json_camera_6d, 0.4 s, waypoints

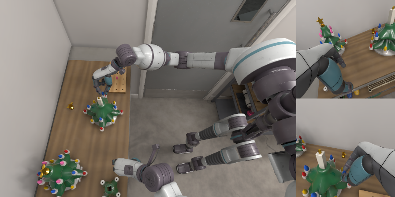R -252 -39 923, -13 78 61, -99 -13 -5, 0, tips 21 43 153, 24 71 155, 9 55 79. L -103 299 783, -11 23 97, 99 2 11, 35, tips 21 -20 153, 21 -97 155, 8 -54 93. Base. Camera 995, 10 -45 -88
{"right": {"position": [-0.252, -0.039, 0.923], "rotation": [-0.041, 0.607, -0.794, -0.990, -0.131, -0.049], "gripper": 0.000, "thumb": [0.021, 0.043, 0.153], "index": [0.024, 0.071, 0.155], "middle": [0.009, 0.055, 0.079]}, "left": {"position": [-0.103, 0.299, 0.783], "rotation": [-0.006, -0.973, 0.232, 0.994, 0.019, 0.106], "gripper": 0.035, "thumb": [0.021, -0.020, 0.153], "index": [0.021, -0.097, 0.155], "middle": [0.008, -0.054, 0.093]}, "base": [0.000, 0.000, 0.000]}

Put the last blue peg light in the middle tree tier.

{"right": {"position": [-0.253, -0.035, 0.931], "rotation": [-0.041, 0.607, -0.794, -0.990, -0.131, -0.049], "gripper": 0.000, "thumb": [0.024, 0.056, 0.149], "index": [0.025, 0.061, 0.152], "middle": [0.009, 0.056, 0.078]}, "left": {"position": [-0.103, 0.299, 0.783], "rotation": [-0.006, -0.973, 0.232, 0.994, 0.019, 0.106], "gripper": 0.035, "thumb": [0.022, -0.019, 0.153], "index": [0.021, -0.097, 0.155], "middle": [0.008, -0.054, 0.092]}, "base": [0.000, 0.000, 0.000]}
